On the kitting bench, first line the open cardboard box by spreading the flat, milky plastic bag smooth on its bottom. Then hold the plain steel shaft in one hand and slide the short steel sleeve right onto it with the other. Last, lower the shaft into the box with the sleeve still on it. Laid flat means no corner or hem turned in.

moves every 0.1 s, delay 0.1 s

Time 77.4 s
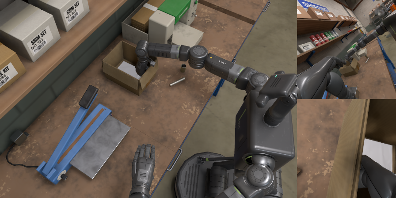C557 R507813497554580527434560454000t515544624i521553625m504548625r487547622l472549609e569751478 L503733331508584554488554417096t515512623i521394624m504394625r487393622l472396602e541764276

hold
hold
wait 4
R501498500e498496499
R501496500
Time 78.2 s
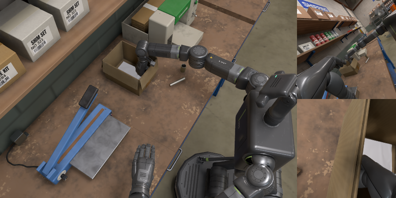C557 R507813497554580527435560454000t515544624i521553625m505548625r487547622l473549609e569751478 L503733331508584554488554417096t515512623i521394624m504394625r487393622l472396602e541764276

R501491500500501500500
R500486500500502500500
R498483499500503501500
R497482498500504502500t501512495m500497499l500501500
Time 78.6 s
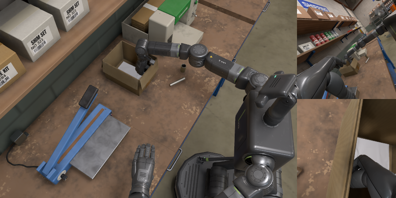C557 R507809497554580526433560456000t515545624i521553625m505549625r487547622l473549609e569748478 L503733331508584554488554417096t515512623i521394624m504394625r487393622l472396602e541764276

R495481498499507503500t501502498i500501499m499505500r499508501l498507501
R493480497499510505500t500482501i500515501m499516502r499520502l497519502
R490481495499513507500t500473501i501525501m500527502r499530501l500531500
R488480495499515509500t500470501i500521500m500526500r500523500
